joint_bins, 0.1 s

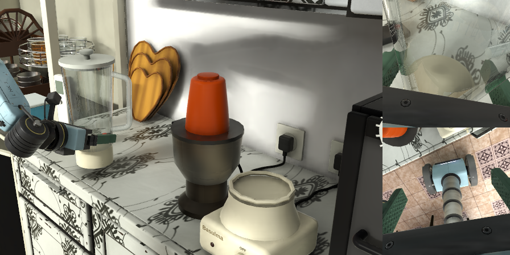R joints 115 15 -90 71 -69 104 -122, 482 -65 480, 0 0 -100, 0 -100 0, 110. L joints 62 57 -119 111 -23 -87 -50, 445 374 96, 86 42 -30, 44 -90 0, 96. Torso joints 409. Camera 98 -625 505, 50 79 -35, 85 -53 0

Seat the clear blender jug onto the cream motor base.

128 128 128 128 128 128 128 255 128 128 128 129 126 128 128 199 128
